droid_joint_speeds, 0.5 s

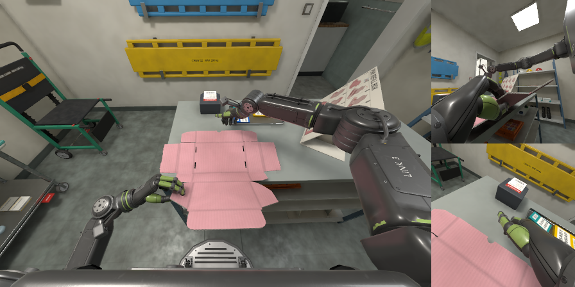R joints 87 25 -100 72 81 -46 49, 613 -49 911, -17 26 -95, 98 18 -13, 0, tips 64 95 79, 23 80 105, 5 84 111, -13 79 106, -32 68 91. L joints -22 22 9 119 120 -68 -52, 281 113 938, -4 -93 -38, -56 34 -76, 0, tips 16 -43 123, 23 -56 124, 7 -56 124, -10 -43 56, -22 -41 51. Torso joints 423. Base. Head 0 49. Camera 100 1 1389, 66 0 -75, 0 -100 0

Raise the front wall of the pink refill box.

[-0.11, 0.06, -0.02, 0.04, -0.07, 0.09, -0.03, 1.00, 0.000, 0.000, 0.000, 0.000, 0.000, 0.000, 0.000, 0.000, 0.000, 0.000, 0.000, 0.000, 0.000, 0.000, 0.000, 0.01, 0.01, -0.01, 0.01, -0.01, 0.02, 0.05, 1.00, 0.000, 0.000, 0.000, 0.000, 0.000, 0.000, 0.000, 0.000, 0.000, 0.000, 0.000, 0.000, 0.000, 0.000, 0.000, 0.000, 0.000, 0.000, 0.000, 0.00, 0.00]
